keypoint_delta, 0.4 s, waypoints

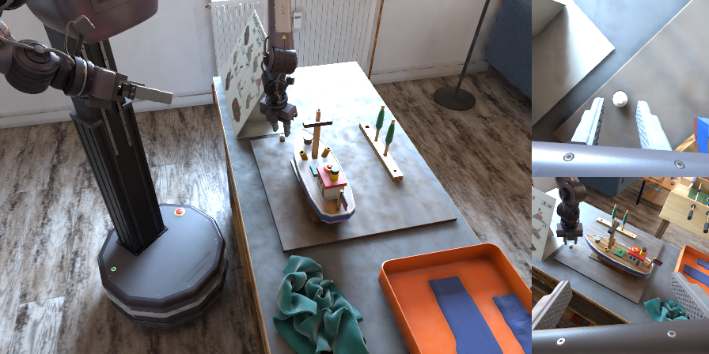R -225 462 715, 74 52 44, 63 -28 -73, 110. L 42 883 1137, 12 98 17, 81 0 -59, 36. Base. Camera 945, -1 69 72, 100 1 0

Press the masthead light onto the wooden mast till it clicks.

R500500500 L503533506472501519530501477 B500500500
